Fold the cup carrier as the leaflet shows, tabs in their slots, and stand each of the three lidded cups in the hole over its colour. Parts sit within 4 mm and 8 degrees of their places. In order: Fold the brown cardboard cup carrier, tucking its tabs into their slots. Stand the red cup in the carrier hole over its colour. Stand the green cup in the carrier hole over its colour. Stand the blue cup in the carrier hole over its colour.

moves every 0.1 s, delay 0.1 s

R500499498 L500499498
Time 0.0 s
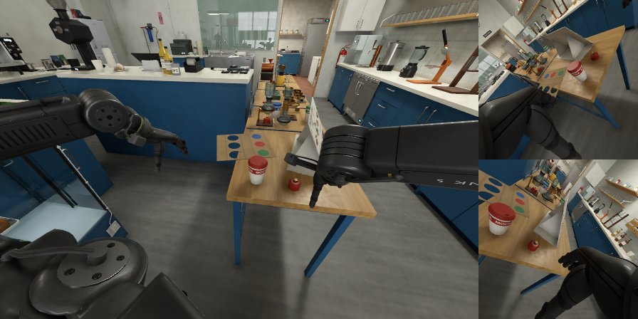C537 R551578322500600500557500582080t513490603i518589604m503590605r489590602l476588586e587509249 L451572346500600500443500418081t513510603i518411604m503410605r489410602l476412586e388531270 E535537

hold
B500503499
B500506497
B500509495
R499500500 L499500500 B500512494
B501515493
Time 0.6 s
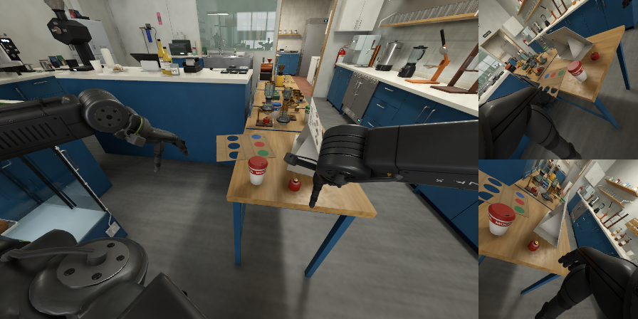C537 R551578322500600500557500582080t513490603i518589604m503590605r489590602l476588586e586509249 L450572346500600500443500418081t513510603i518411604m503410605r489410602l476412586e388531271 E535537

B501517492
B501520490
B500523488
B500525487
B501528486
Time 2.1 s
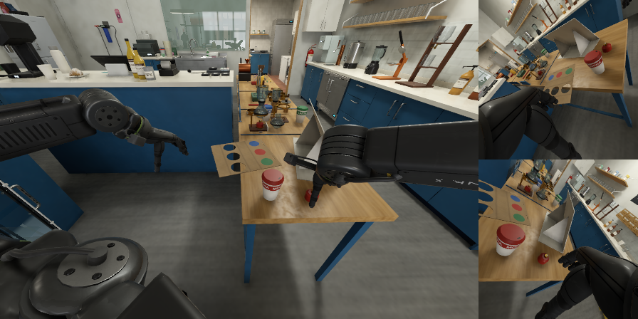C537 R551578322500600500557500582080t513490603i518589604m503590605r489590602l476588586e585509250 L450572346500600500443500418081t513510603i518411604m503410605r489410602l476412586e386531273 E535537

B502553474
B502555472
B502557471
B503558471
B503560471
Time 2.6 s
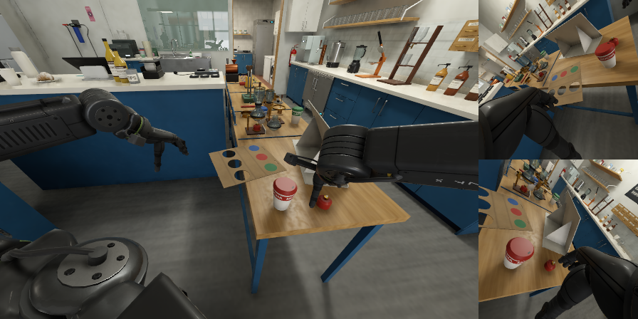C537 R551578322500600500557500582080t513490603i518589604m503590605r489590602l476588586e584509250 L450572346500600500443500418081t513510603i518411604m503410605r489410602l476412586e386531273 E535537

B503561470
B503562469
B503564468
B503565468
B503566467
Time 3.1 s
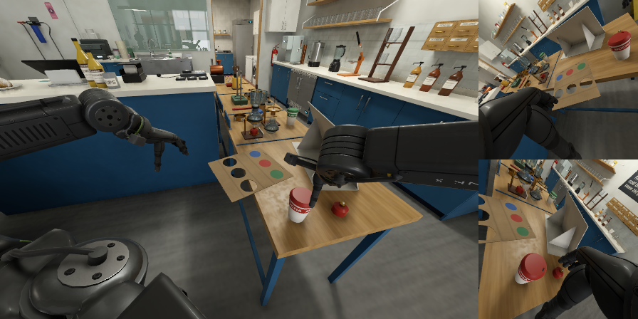C537 R551578322500600500557500582080t513490603i518589604m503590605r489590602l476588586e584509250 L450572346500600500443500418081t513510603i518411604m503410605r489410602l476412586e386531274 E535537

B503566467
B503567467
B503567467
B504568466
B504568466
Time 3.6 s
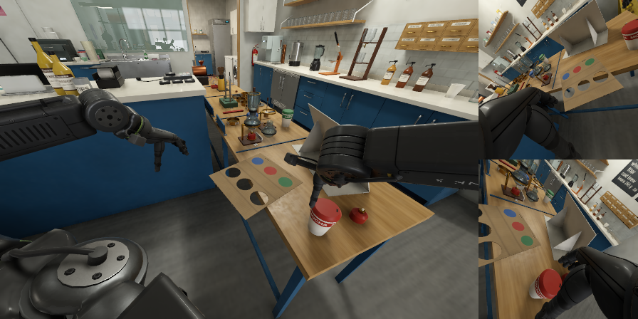C537 R552578322500600500557500582080t513490603i518589604m503590605r489590602l476588586e584509250 L451572346500600500443500418081t513510603i518411604m503410605r489410602l476412586e386531274 E535537

B503569466
B503569466
B503569466
B504568466
B504568466
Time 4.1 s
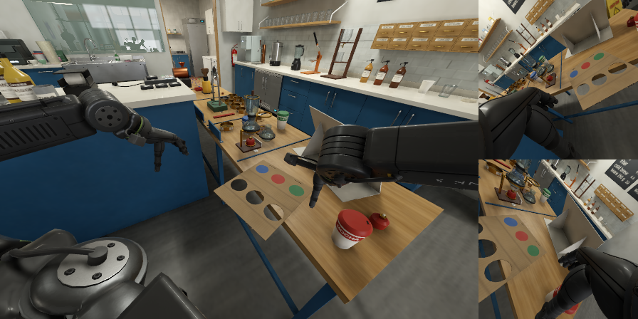C537 R552578322500600500557500582080t513490603i518589604m503590605r489590602l476588586e585509250 L451572346500600500443500418081t513510603i518411604m503410605r489410602l476412586e386531274 E535537

B503568466
B503567466
B503566467
B503566468
B503565468
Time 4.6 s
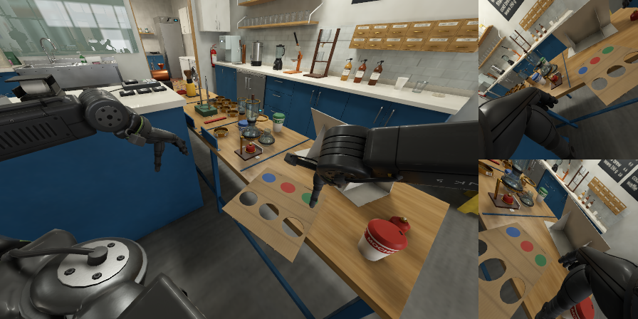C537 R552578322500600500557500582080t513490603i518589604m503590605r489590602l476588586e585509250 L451572346500600500443500418081t513510603i518411604m503410605r489410602l476412586e386531274 E535537

B503564468
B503563469
B503561469
B503560470
B503559471
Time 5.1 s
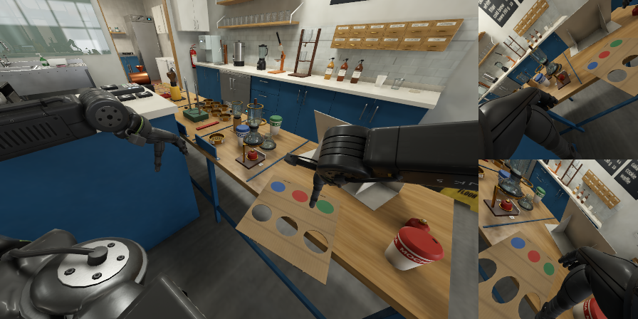C537 R552578322500600500557500582080t513490603i518589604m503590605r489590602l476588586e585509250 L451572346500600500443500418081t513510603i518411604m503410605r489410602l476412586e387531273 E535537

B503557472
B502555472
B502554473
B502552474
B502550476
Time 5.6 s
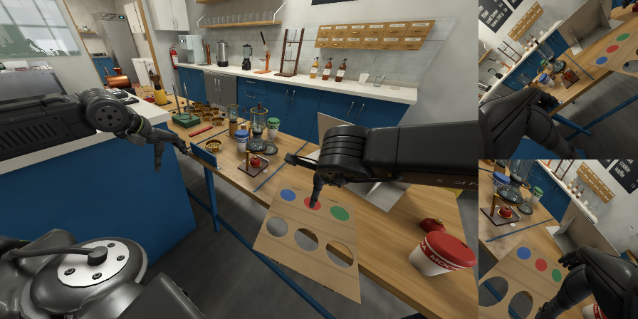C537 R552578322500600500557500582080t513490603i518589604m503590605r489590602l476588586e585509250 L451572346500600500443500418081t513510603i518411604m503410605r489410602l476412586e387531273 E535537

B502548476
B502546477
B502543478
B502541480
R501499498 B501539481
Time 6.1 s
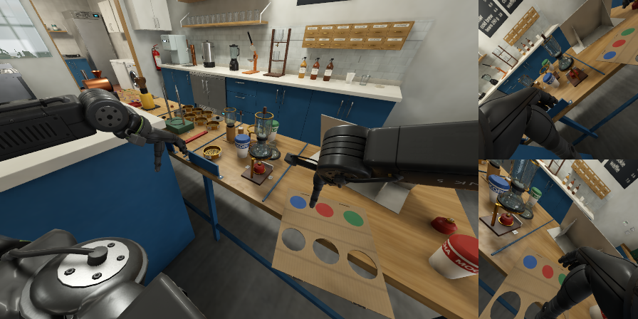C537 R552578322500600500557500582080t513490603i518589604m503590605r489590602l476588586e586509249 L451572346500600500443500418081t513510603i518411604m503410605r489410602l476412586e387531272 E535537

B501536482
B501534483
B501532484
B501529486
B501526487
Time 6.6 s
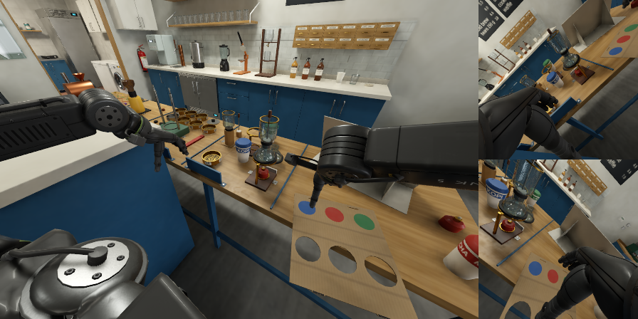C537 R552578322500600500557500582080t513490603i518589604m503590605r489590602l476588586e586509249 L451572346500600500443500418081t513510603i518411604m503410605r489410602l476412586e388531271 E535537

B501523488
B501521490
B500518491
B500515492
B500512494
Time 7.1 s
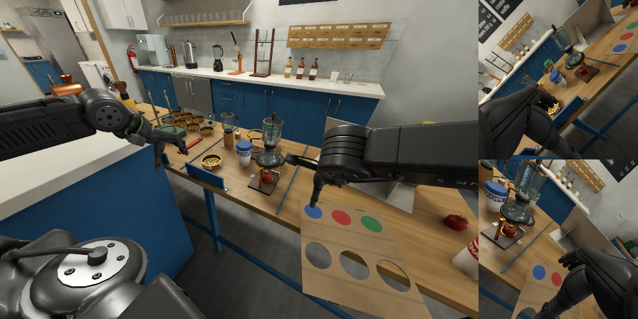C537 R552578322500600500557500582080t513490603i518589604m503590605r489590602l476588586e587509249 L451572346500600500443500418081t513510603i518411604m503410605r489410602l476412586e388531270 E535537

B500509496
B500506497
B500504498
hold
hold
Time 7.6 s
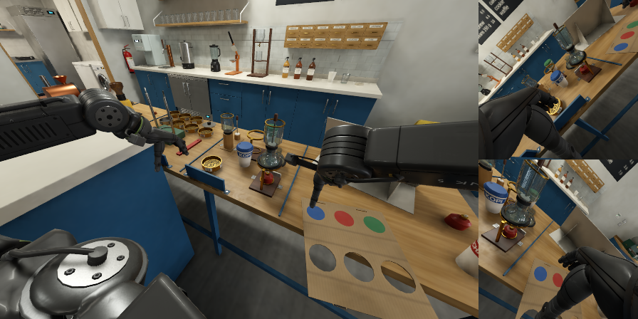C537 R552578322500600500557500582080t513490603i518589604m503590605r489590602l476588586e587509249 L451572346500600500443500418081t513510603i518411604m503410605r489410602l476412586e388531270 E535537

hold
E499500
E484503
E456509
E422516
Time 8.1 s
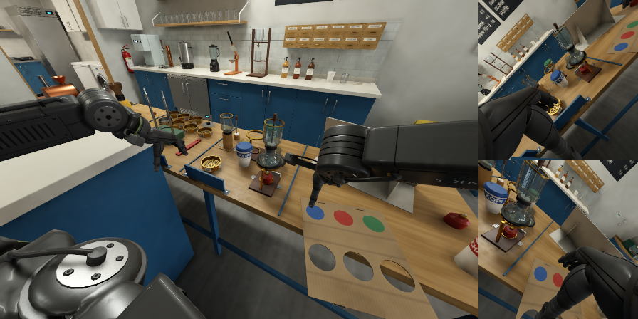C537 R550578322500600500555500583080t513490603i518589604m503590605r489590602l476588586e587509250 L449572345500600500444500417081t513510603i518411604m503410605r489410602l476412586e388531269 E534537

E398522
E391523
E405520
E436513
hold
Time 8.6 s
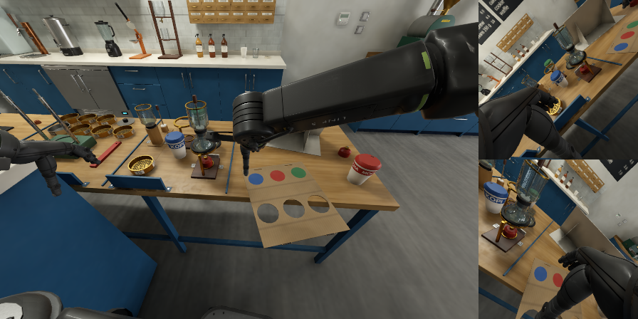C543 R498576336500600500507500600080t513490603i518589604m503590605r489590602l476588586e565507291 L398569305500600500493500400081t513510603i518411604m503410605r489410602l476412586e383529209 E504543

hold
hold
hold
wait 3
Lt509494502i500496498m500498500
Lt536473499i501487494m500491498r500496499l500499499
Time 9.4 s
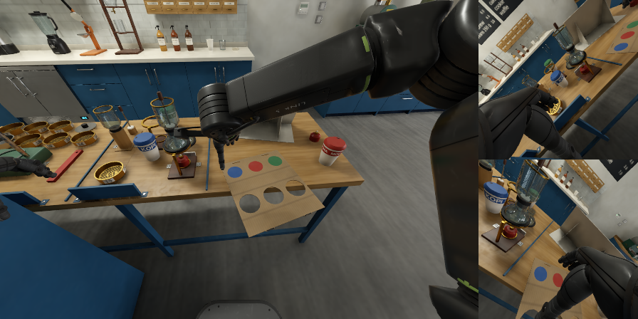C544 R490576335500600500499500600080t513490603i518589604m503590605r489590602l476588586e560506295 L393569297500600500500500400081t513510603i518411604m503410605r489410602l476412586e385529200 E500544

Lt550447486i503476485m500481495r499490496l497495497
Lt539428469i504474481m500471488r497477487l493489491
Lt502426460i504480483m500474486r496475483l492488489
Lt486451472i502489489m500481486l493489489
Lt485478488i501496496m500493494r499492493l496495494
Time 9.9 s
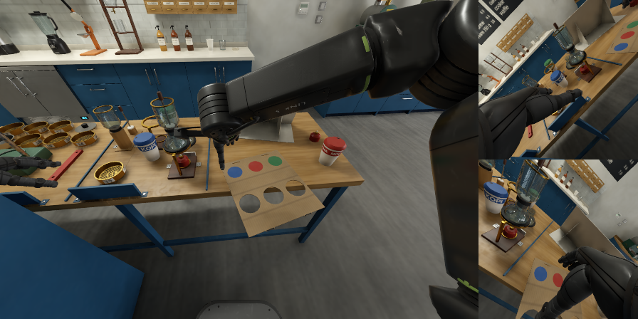C544 R490576335500600500499500600080t513490603i518589604m503590605r489590602l476588586e560506295 L393569297500600500500500400034t563427570i522383586m503378593r486385588l470403579e385529200 E500544

Lt490493498i500503502m501500500
Lt497499500i499520511m501514509r500505505l499500499
Lt501502502i498539509m501535512r502523512l501510505
Lt504504502i498541501m500544505r502540509l504526507
Lt503502502i498530493m500539495r503544499l505535502
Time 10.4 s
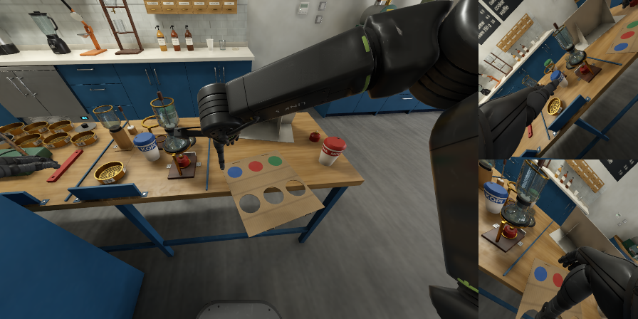C544 R490576335500600500499500600080t513490603i518589604m503590605r489590602l476588586e560506295 L393569297500600500500500400000t551417565i520411596m504399600r487395594l468406581e385529200 E500544

Li499513494m500522493r502529494l504528495
Lt502501500i500505497
Lt501501501r500505498
R502499499t500501501i500499501m500498500r500498500l500499501 Ll501503498
R517500498498494503500t500507501i500493501m500493500r500493500l500495503 L505501507498496495500
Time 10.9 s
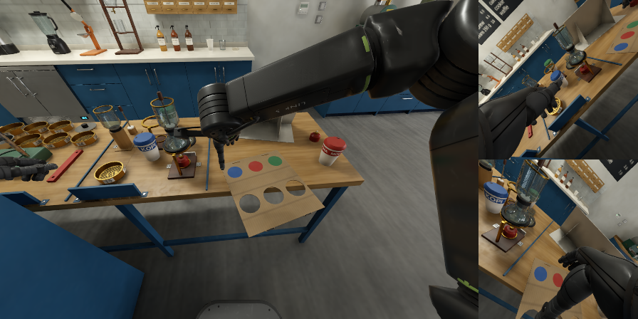C544 R490576335500600500499500600080t513490603i518589604m503590605r489590602l476588586e560506295 L393569297500600500500500400000t555419567i520432588m504429594r489434590l473440578e385529200 E500544

R536501498496488506500t500511501i500488501m500488500r500488500l500491504 L510502516495492489500t501501500l500502499
R549506496495482510500t500514501i500490500m500488500r500488500l501491504 L515504525492488484500
R551511495496480513500t500506500m500490500r500490500l501492503 L520505531491487482500t500501500
R545515492497480516500t500505500i500500499m500495500r500495500 L527510536493489482500t499500500
R538518490499482517500t500501500m500499500l500497501 L535516539495492482500
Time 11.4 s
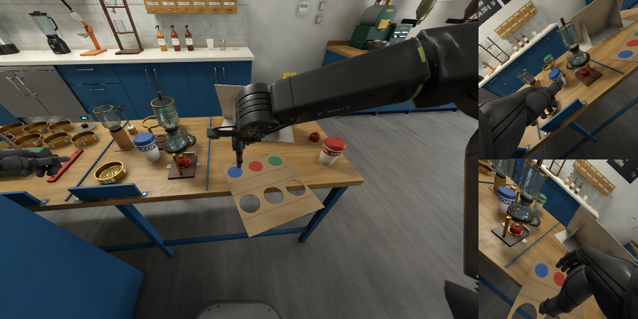C544 R503578334490599494481504598059t513503605i518576606m503575605r490575602l477577591e585514293 L398570305517598493511491401000t555420567i520432588m504429594r489434589l474442577e379530213 E500544

R532521488500483519500t500507500i500497500m500499500r500499500e563538479 L544523540500499487500
R528524487501485520500t500501500i500499500e558541477 L552527539506506492500
R526525486503486522500t500502500i500499500 L557529537511513497500
R524526485504488522500t500499500i500498500m500499500 L560530535514517500500
R523527483506489523500 L561531533516519502500
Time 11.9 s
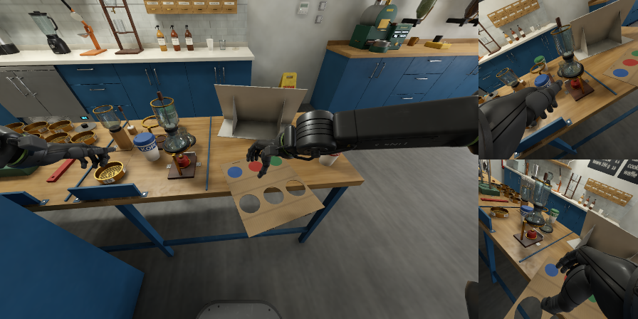C544 R514586330466594491460494591054t513507605i518575605m503573605r490573602l477575591e609531284 L416580321530595494506492401000t554420567i520432588m504429594r489434589l474442577e372543233 E500544

R523527481507491523500 L561531533517520503500
R524529478508492523500 L561532533518521503500
R525530475509493523500 L560531533518521504500
R526533469511494523500 L560532532518521504500
R529536463512495523500 L560532532518521504500
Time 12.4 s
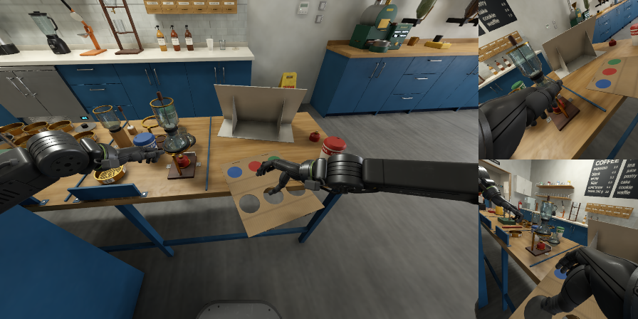C544 R522597322440579494454471584053t513506605i518573605m503573605r490573602l477575591e623551268 L439593335527596507479513403000t554420567i520432588m504429594r489434589l474442577e375568253 E500544

R531538456512495521500 L561532532518521504500
R533540449513494518500 L560532532518521504500
R532541445513493516500 L560533532518521504500e537540539
R529542442512493514500 L559533533518521504500
R526542441512491511500 L558533532517520504500
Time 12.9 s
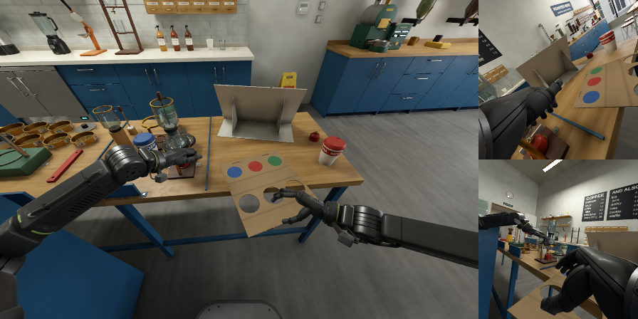C544 R533611305421561501459446573053t513506605i518573605m503573605r490573602l477575591e629563248 L461606349526594521453532418000t554420567i520432588m504429594r489434589l474442577e388587269 E500544

R523544442512490509500 L555532531517520504500
R519547449514488505500 L549532527515517504500
R514552458517487502500 L542532524513515504500
R507552476519487498500 L529532517510511503500
R499550494520488494500e487530530 L517532511507507502500
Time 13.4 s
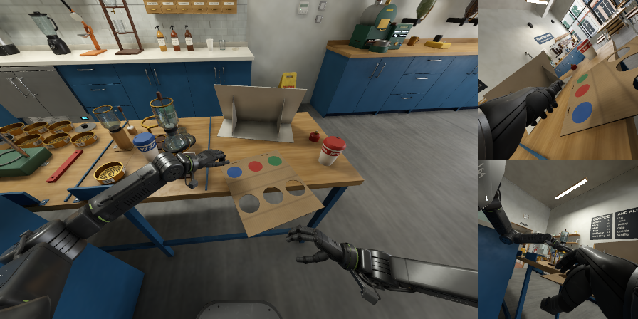C544 R541629286415553501456429555053t513506605i518573605m503573605r490573602l477575591e628569248 L481619360529590532434543439000t554420567i520432588m504429594r489434589l474442577e402595280 E500544

R492545512521489490500e485527534 L507529505505504501500
R488539526521491488500 L500525501
R486531534520493487500 L498517499
R486523537518495488500
R487517536516497489500
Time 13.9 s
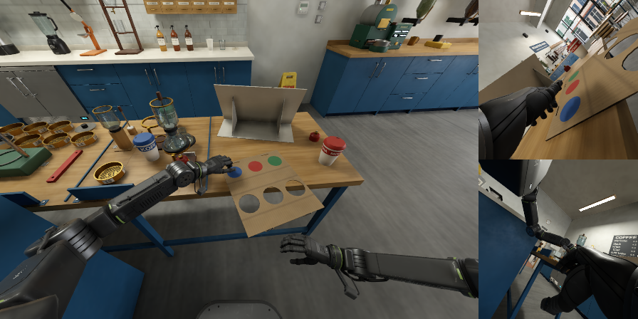C544 R539646292422562506441424527053t513506605i518573605m503573605r490573602l477575591e622579260 L484629362529589535430545444000t554420567i520432588m504429594r489434589l474442577e404598280 E500544

R489512533514498491500
R492507524510499493500
R495503514
R498500506503500498500
R499500501
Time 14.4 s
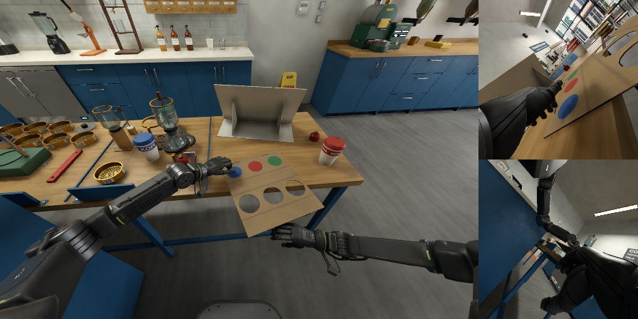C544 R536650303428568514433427514053t513506605i518573605m503573605r490573602l477575591e619581265 L484629362529589535430545444000t554420567i520432588m504429594r489434589l474442577e404598280 E500544

hold
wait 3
R499499498 L499499498
hold
hold
hold
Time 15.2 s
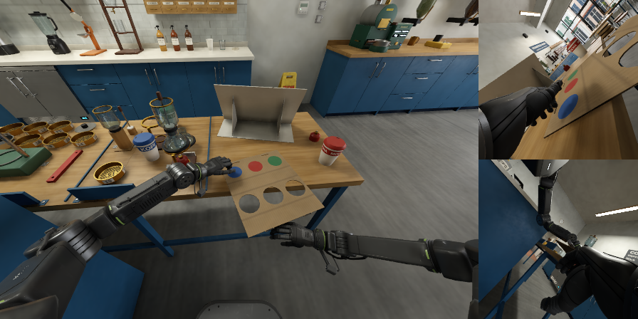C544 R535650303429569514433427514053t513506605i518573605m503573605r490573602l477575591e619581265 L484629362529589535430545444000t554420567i520432588m504429594r489434589l474442577e404598280 E500544

R499499500 L500509499
R497499500 L500517499
R490499502 L500521498
R483497504 L499519499
R477488505500501500500 L499513499
R476476504 L499509499
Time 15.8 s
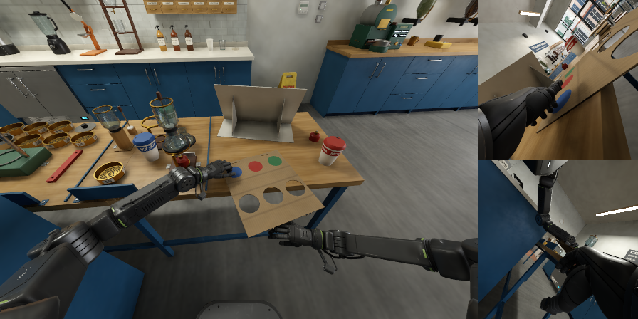C544 R532650304429569514433427514053t513506605i518573605m503573605r490573602l477575591e617582267 L484635362529589535430545444000t554420567i520432588m504429593r489434589l474442577e405599279 E500544

R482463501500502499500
R490453499500503499500 Lm500502501
R496447499500504498500
R497444501500505498500 Lm500503502
R496443505499505497500 Lm500504502
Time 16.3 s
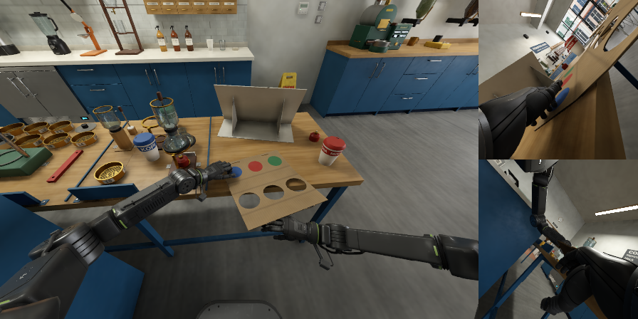C544 R527634305430570517432429516053t513506605i518573605m503573605r490573602l477575591e622574263 L484636363530588536431546445000t554420567i520432588m504427592r489434589l474442577e405600279 E500544

R495443510499505497500 Lm500504503
R493444515499504497500e507471498 Li500501501
R491446519499504497500e503470506 Lm500505503
R489448524499505496500r500502499e499469513
R488451527499505496500e496468518 Li500501500
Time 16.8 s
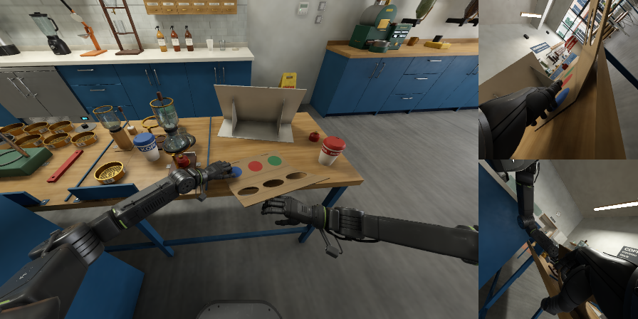C544 R525613310435573520430432522053t513506605i518573605m503573605r490572602l477575591e625563263 L484635363530588536431546445000t554420567i519432588m504428593r489434589l474442577e405600280 E500544

R486454531499505495500e493467524 Lm500505503
R485457535499505495500r499503500 Lm500506503
R484460539498505495500
R483464542498505495500
R482469545498505495500l499500500
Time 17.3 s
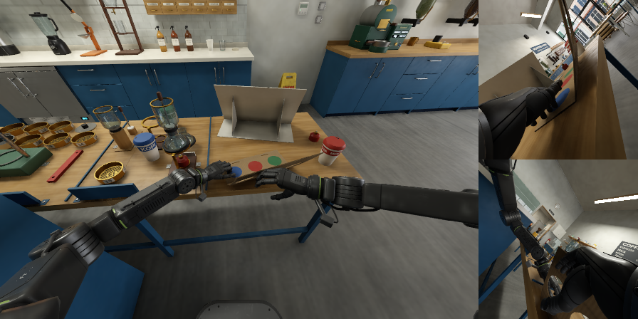C544 R520597322441577522428437527053t513506605i518573605m503573605r489574602l477574592e622552271 L484635363530588537431547445000t554420567i519433588m504428593r489434589l474442577e405600280 E500544

R481472547498505494500r500499500l499501500
R480477549498505494500 Lm501506502
R479481551498505494500 Lm501507502
R478487552498507493500l498504499
R477492552497509492500
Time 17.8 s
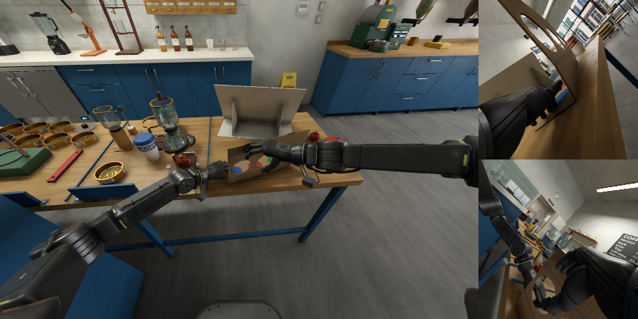C544 R512587342449583523425444535053t513506605i518573605m503573605r489574602l478572592e607535287 L484635363530588537431547445000t554420567i519433588m504428593r489434589l474442577e405600279 E500544

R477497549496514491500l498505499
R476501545495518490500
R477506541494521490500l498503499
R477510538493523490500e455494525
R478516536492524490500l498501500e453498524 Lm500508501
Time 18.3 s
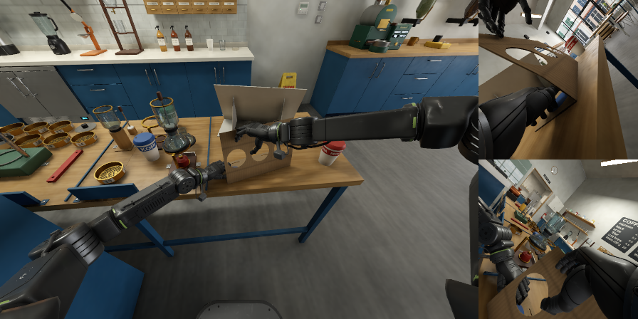C544 R505587359463590525426455551053t513506605i518573605m503573605r489574602l477576591e593528296 L484635363530588537431547445000t553420567i519433588m505428593r489434589l474442577e405600279 E500544

R479520534491524490500l499500500e450500523
R480524531490523491500r500501501l501500500e449504521 Lt504501499m499508501
R481527528490523491500l501499500e450512520
R482531526489523492500l501499500e453521519 Lt505502499i500499500m498509502
R483534524489523493500e456532519 Lt505502498
